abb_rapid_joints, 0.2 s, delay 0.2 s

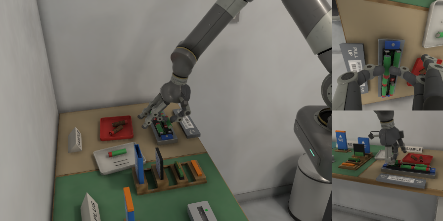R joints 51 38 23 109 -28 28 -40, 557 -290 63, 23 -4 -97, 94 29 21, 9, tips 0 -19 159, 30 97 176, 0 13 160, -30 102 174. Torso joints 760. Camera 527 795 715, 3 -87 -49, -100 -3 -1
MoveAbsJ [51.1,38.4,22.6,109.2,-27.8,27.6,-39.7], vmax, fine, tool0;
g_MoveTo 9.0;
Set_thumb [0.0,-19.1,158.6];
Set_index [30.3,97.1,175.8];
Set_middle [0.0,13.3,160.3];
Set_ring [-30.3,101.8,174.0];
Set_torso [760.5];

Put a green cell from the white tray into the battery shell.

MoveAbsJ [50.3,39.2,22.0,108.9,-28.0,26.8,-38.9], vmax, fine, tool0;
g_MoveTo 0.0;
Set_thumb [0.0,-9.6,153.3];
Set_index [30.3,96.8,175.9];
Set_middle [0.0,0.1,153.0];
Set_ring [-30.3,107.7,169.5];
